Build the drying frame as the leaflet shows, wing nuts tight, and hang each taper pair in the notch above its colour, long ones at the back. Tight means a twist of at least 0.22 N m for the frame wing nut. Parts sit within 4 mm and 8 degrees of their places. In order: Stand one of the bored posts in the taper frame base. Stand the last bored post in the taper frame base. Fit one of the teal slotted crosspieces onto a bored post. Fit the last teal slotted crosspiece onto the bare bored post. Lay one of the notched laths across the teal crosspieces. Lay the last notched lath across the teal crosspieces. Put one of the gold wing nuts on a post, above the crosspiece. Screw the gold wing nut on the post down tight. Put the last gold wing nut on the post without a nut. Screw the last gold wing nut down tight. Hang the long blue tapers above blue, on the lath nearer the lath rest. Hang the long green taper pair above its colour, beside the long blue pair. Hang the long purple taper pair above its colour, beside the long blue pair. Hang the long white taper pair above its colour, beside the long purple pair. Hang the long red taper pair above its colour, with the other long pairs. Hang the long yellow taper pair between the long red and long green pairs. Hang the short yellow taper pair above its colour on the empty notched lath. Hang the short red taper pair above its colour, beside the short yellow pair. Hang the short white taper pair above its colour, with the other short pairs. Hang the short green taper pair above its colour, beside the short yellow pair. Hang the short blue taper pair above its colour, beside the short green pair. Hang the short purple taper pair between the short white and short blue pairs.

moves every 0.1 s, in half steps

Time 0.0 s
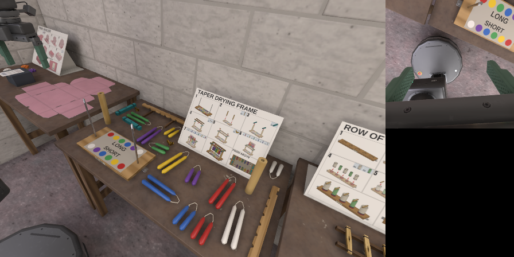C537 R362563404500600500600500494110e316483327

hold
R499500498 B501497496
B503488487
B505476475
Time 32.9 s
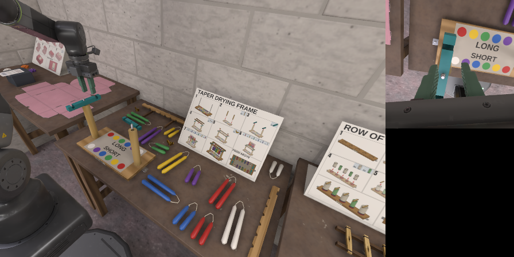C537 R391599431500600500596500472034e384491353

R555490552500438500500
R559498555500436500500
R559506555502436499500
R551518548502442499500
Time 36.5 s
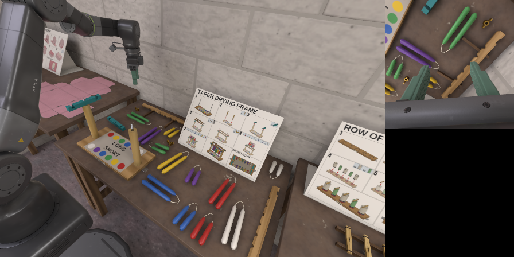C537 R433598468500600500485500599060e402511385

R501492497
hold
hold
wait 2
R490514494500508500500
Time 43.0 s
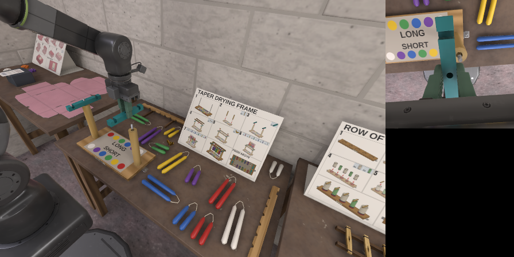C537 R445597388500600500585500447019e398484329

hold
hold
hold
R498500501
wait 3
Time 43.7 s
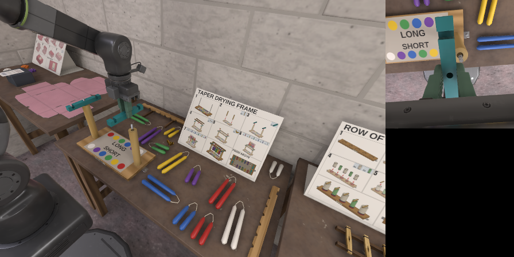C537 R444597388500600500585500447019e398484329

R511506492
R524514485
R522522486
R511524492
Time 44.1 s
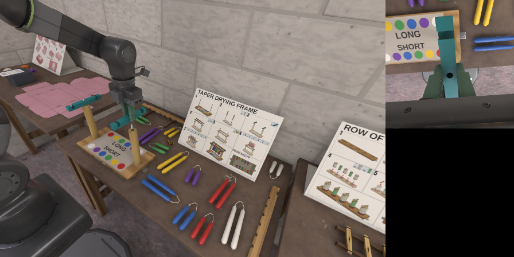C537 R448600386500600500585500447019e400485331

R504518495501500497500
R501512497
R499510498
R500508500
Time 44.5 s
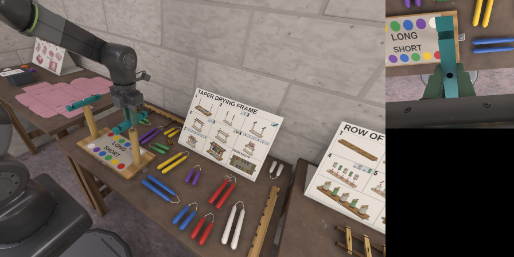C537 R449603386501600500585500447019e401485333

R500504500
hold
hold
R499514498
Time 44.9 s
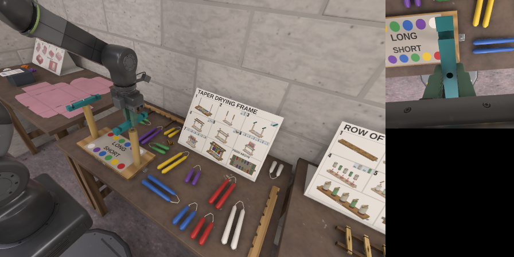C537 R449604386501600500585500447019e401485333

R499530498
R500530500
R500520500500500500515
R499508498
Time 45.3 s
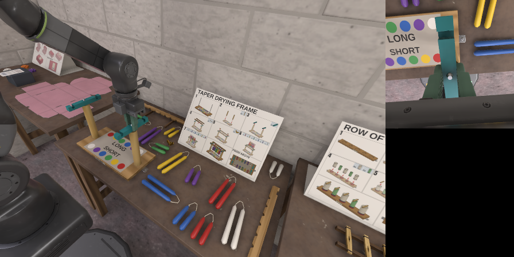C537 R449610386501600500585500447019e403487337

R499502498
hold
hold
hold
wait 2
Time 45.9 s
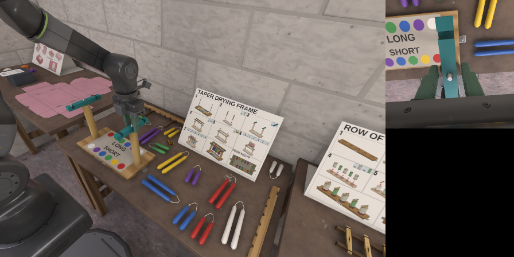C537 R449611386501600500585500447034e404487338

R499478498
R501458497
R512454493
R527462488
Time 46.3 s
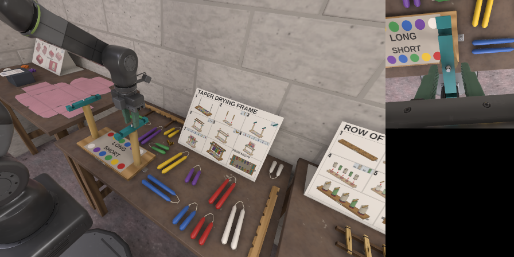C537 R450604385501600500585500447034e401485333

R553470476
R578480463
R594500456
R601520455500502500503
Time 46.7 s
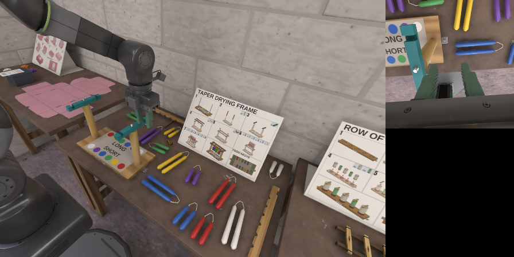C537 R466600378500600501585500447034e407486332

R603532456
R602538454
R600542453
R600542453
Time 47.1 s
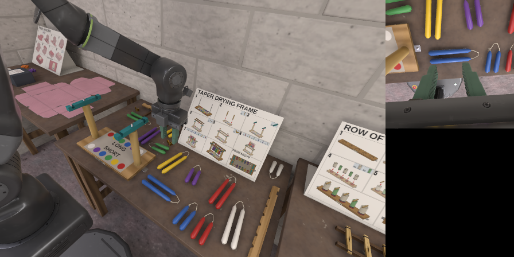C537 R488608368500600501584501446037e423491337

R602542454
R601542455
R601542455
R601542455499500498503
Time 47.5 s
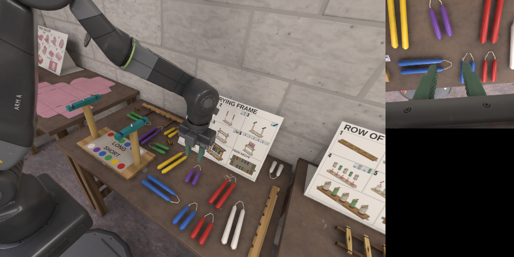C537 R511617357500600501584501446037e441500339

R601542455
R601540455499500498504
R599540456
R599540456
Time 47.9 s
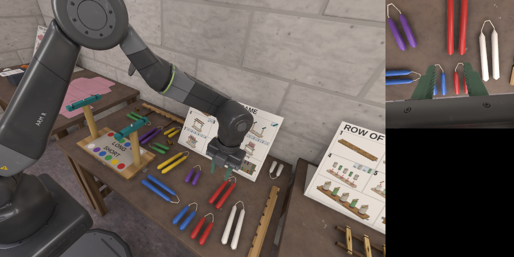C537 R531625349499600500584501446041e460513338

R598540454
R598540454
R599540456499502498500
R599540456499502498503
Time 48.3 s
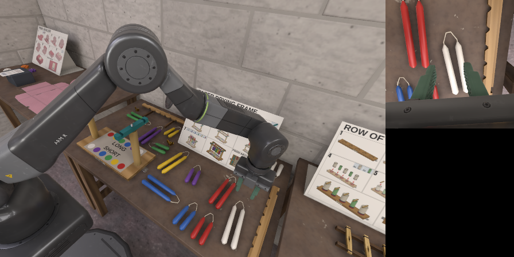C537 R556636337499600500584501445041e476530334

R595540458
R586542461
R560552472
R533560485
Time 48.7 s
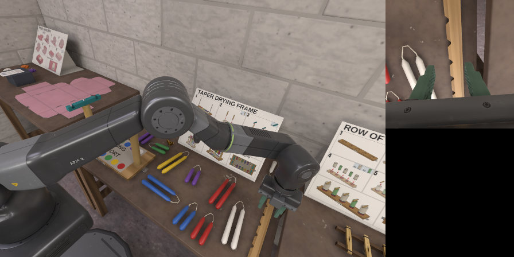C537 R573644329499600500584500445044e489551330

R513552495
R502540499
R498522501
hold
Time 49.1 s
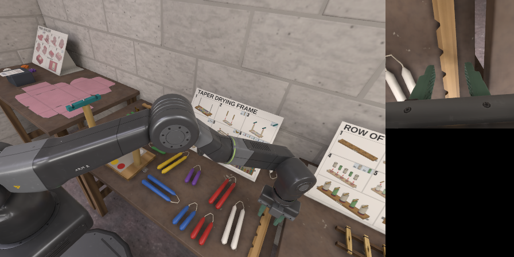C537 R576656328500600500584500445044e491559330

hold
hold
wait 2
R496496500
hold
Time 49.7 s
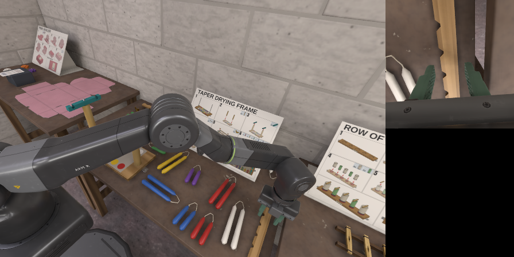C537 R576655328500600500584500445044e491559330

hold
R497496499
hold
R497500499
R497518499
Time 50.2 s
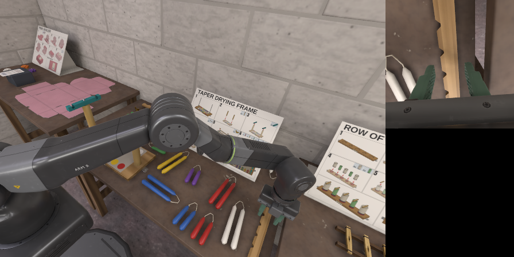C537 R576655328500600500584500445044e491558330

R496532500
R496532500
R497524499
R497510499
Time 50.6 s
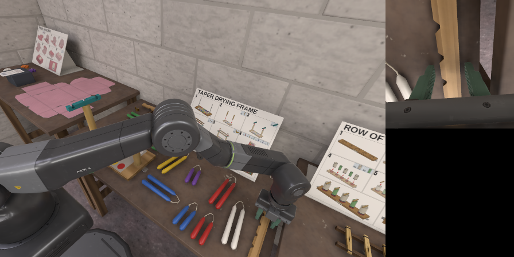C537 R576662328500600500584500445044e492562330

R497502499
hold
R497498499500500500460
R497496499500500500460
R498498501500500500460
R498498501
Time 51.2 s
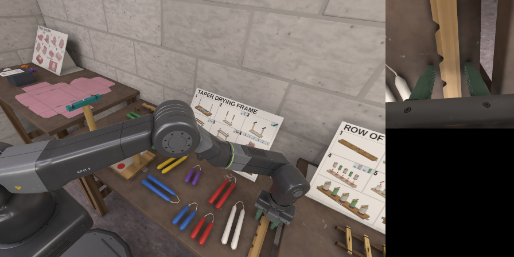C537 R576662328500600500584500445044e493563330

hold
R497496499500500500472
hold
hold
R497498499
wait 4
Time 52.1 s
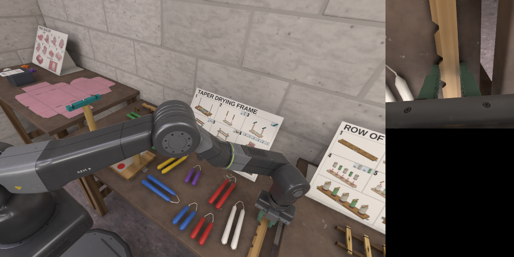C537 R576663328500600500584500445028e493563330

R497478499
R494456501503502501500
R479444507509510504500
R462440514515520510500
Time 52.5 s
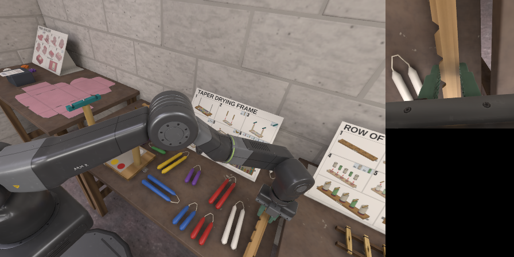C537 R573654329498600504580505441028e491557329

R443434524522532515500
R428430530529540521500
R420426532533544523500
R419424535534544525500
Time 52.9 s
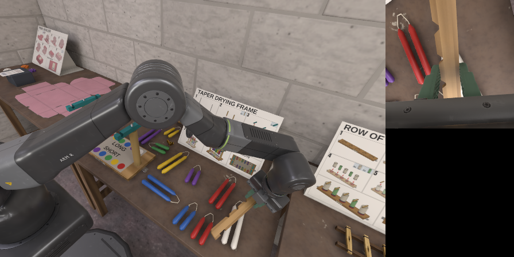C537 R560641335489596525560526425028e484540325

R420422536536544524500
R419420535537546523500
R420420534538546520500
R423418535538546516500
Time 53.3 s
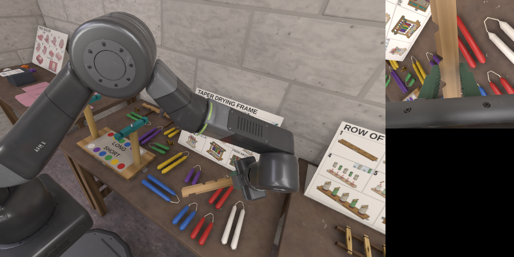C537 R541622344489581557522558422028e472521319

R424418536541546508500
R425418534541546501500
R428418532542544498500
R432416530543544495500
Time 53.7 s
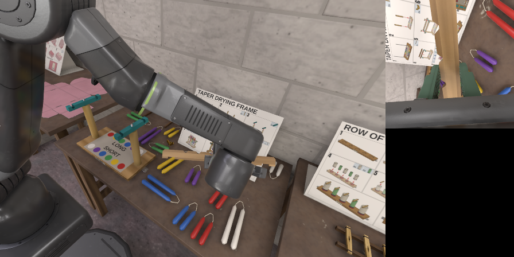C537 R527606351510563577500578437028e453503313

R433418527542546493500
R432420525539544493500
R440428523535540493500
R450438518531534495500
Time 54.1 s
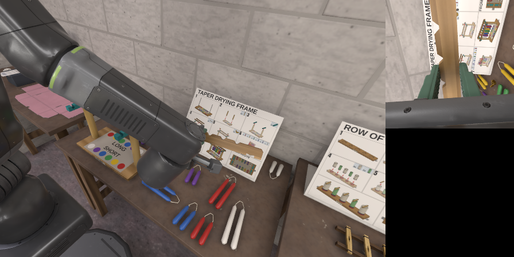C537 R511588357543535583487594468028e432491311

R463456511523524497500
R475470509516516496500
R487484505508508498500
hold
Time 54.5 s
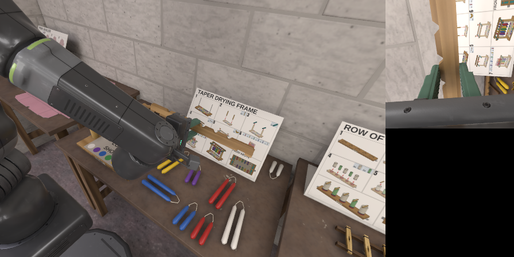C537 R507582359553526581486597478028e424488311

hold
hold
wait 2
R497500504
hold
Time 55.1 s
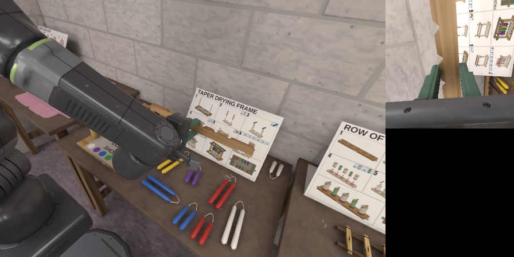C537 R507582359552526581486597478028e424488311

hold
hold
B500503500
B500511500
B500522500
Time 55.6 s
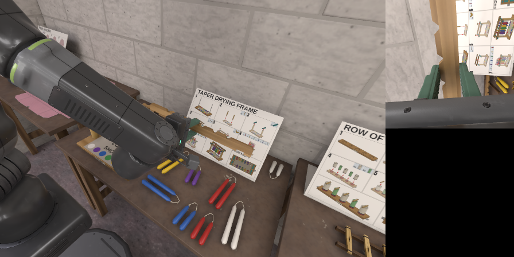C537 R506582360552526581486597478028e422488312

B500534501
B499544501
B499552501
B500558501
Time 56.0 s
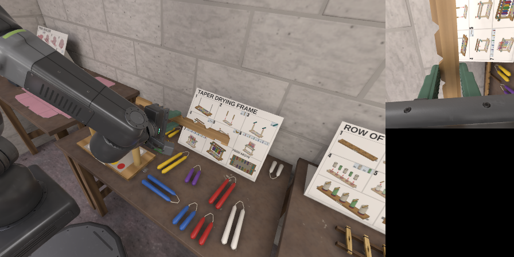C537 R490582370552526581486597478028e406488322

B500562502
B499564502
B499563501
B500560501
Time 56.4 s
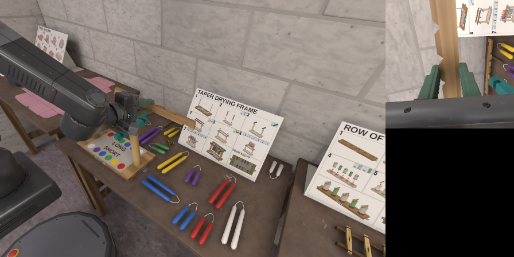C537 R465582386552526582486597478028e383488337

B500556501
B499549501
B499540501
B500530501
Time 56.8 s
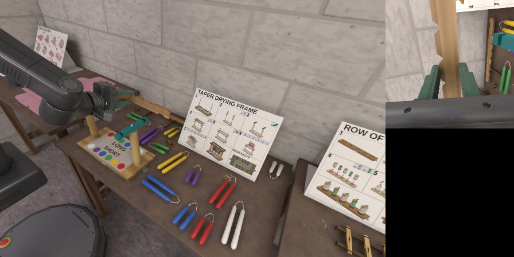C537 R448582397552526582486597478028e364488349

B500519501
hold
hold
hold
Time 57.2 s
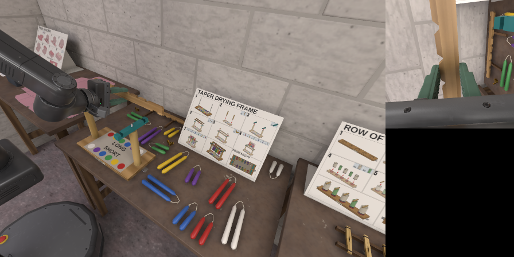C537 R442582400551526582486597478028e360488351

hold
hold
R486508512504500498500
R475518525509500495500
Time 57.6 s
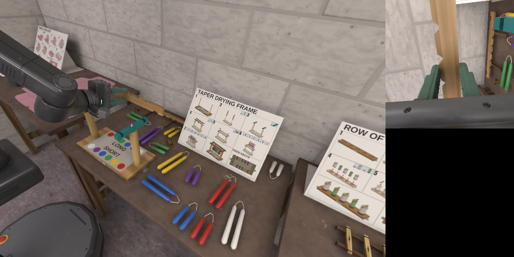C537 R442583401551525582487597479028e361488351

R460530540515500490500
R450540550518500488500
R444544557520500487500
R444546557520500487500
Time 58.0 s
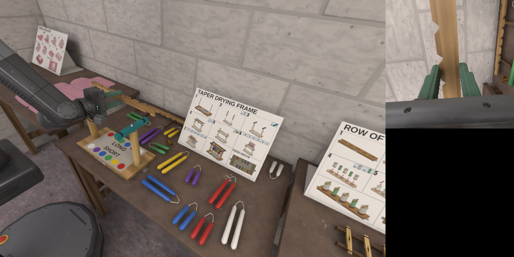C537 R433590410553512584493599490028e376495354

R455548543515500490500
R470548528511498494500
R483542514
R493534504502500499500
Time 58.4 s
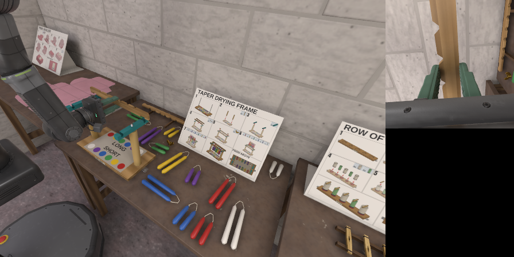C537 R425602419553500585500600500028e395508359

R496522500
R497510499
R496504497
R495502496
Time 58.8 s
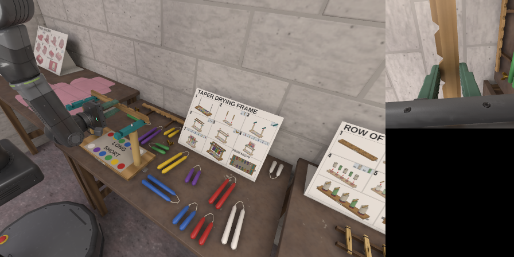C537 R425605418554500584500600500028e399511359

R495502496
hold
R496502500
R499504503
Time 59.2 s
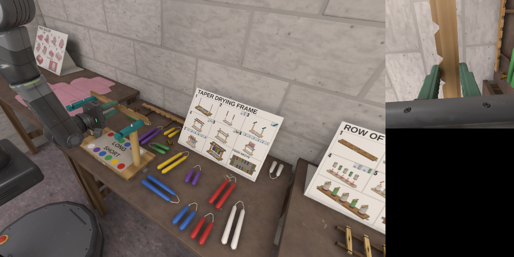C537 R425606418554500584500600500028e400512359

R499502503
hold
hold
hold
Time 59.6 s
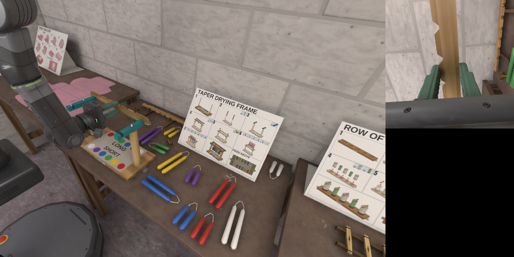C537 R425606418554500584500600500028e400512359

R498502501
R498506501
R498508501
R498506501500500500516
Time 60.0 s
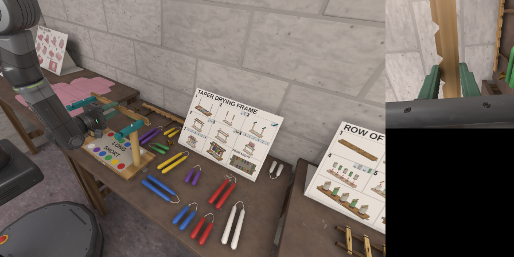C537 R425607418553500585500600500028e401514359

R498504501
hold
hold
hold
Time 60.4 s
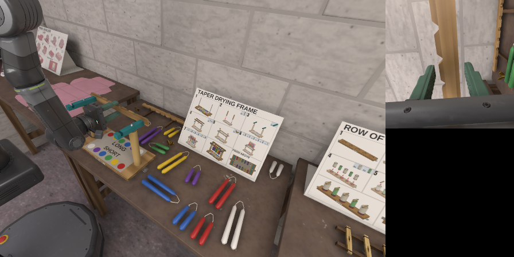C537 R425608418553500585500600500044e402515359

hold
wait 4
R499498498
hold
hold
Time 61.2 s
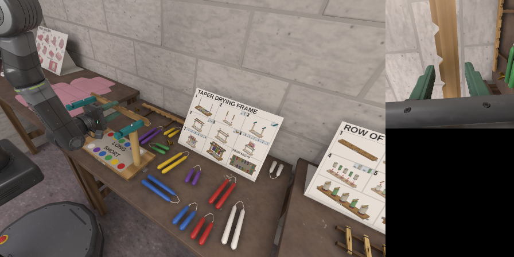C537 R425608418553500584500600500044e402514359

hold
R488498486
R480494472
R486480478495500503500
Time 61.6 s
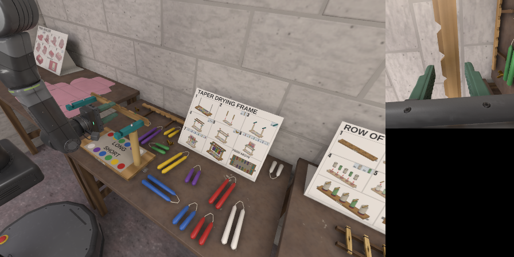C537 R423607414554501584499600499044e402514356

R494462497486500508500
R499446510479500511500
R503438514473498517500
R504448516467498520500
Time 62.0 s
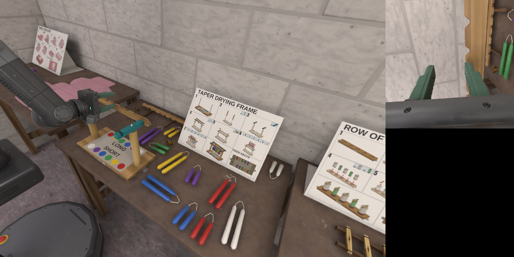C537 R423595416551521583489598482044e375494357

R506466515464500522500
R508480514464502522500
R507486512466502521500
R506492511471502518500
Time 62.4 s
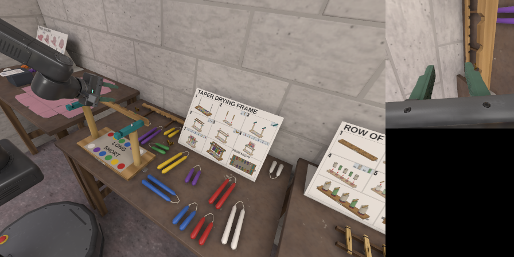C537 R424592419546547575475588460044e348485359

R507496510475502516500
R505498509476502515500
R503498510476502515500
R503502510475500516500
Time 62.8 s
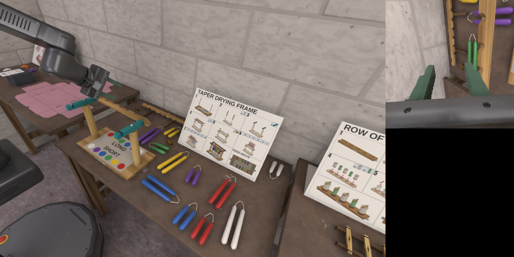C537 R426591421539567563464574444044e341484360

R505506509473500517500
R506508511469500519500
R504510512464500522500
R506514515456498524500
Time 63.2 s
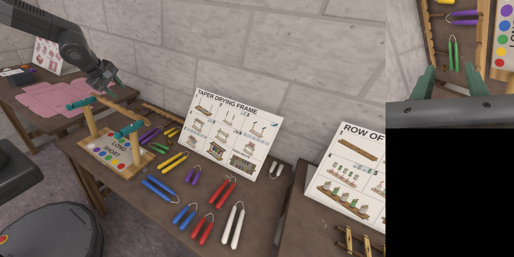C537 R427593424527586544455551427044e344485365

R509514516451494527500
R513514520450482525500
R513516525452470521500
R515518528460458515500
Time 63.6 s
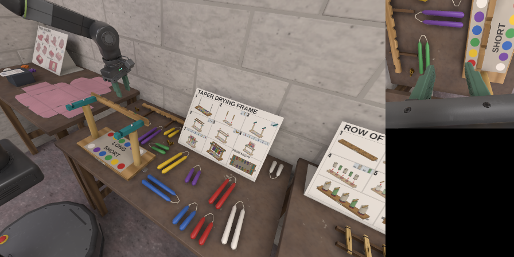C537 R430596429506599512464513408044e356491379

R516520530469448510500
R516524530480442506500
R513526529492438502500
R512526527498436501500
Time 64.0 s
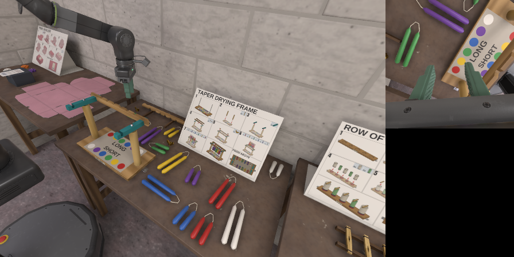C537 R434602436500600500509500400044e365498391

R512526527500436500500
R515526528500436500500
R515526528502434499500
R513528529502434499500
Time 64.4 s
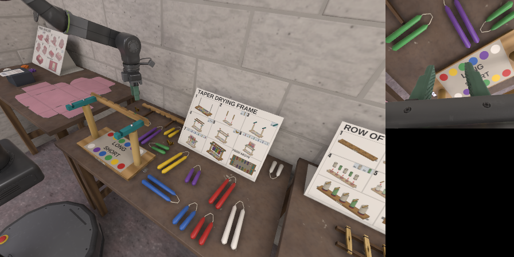C537 R438608443500600500556500417044e370503397

R513526529500436500500
R515526528500436500500
R515526528502436499500
R515526528502436499500
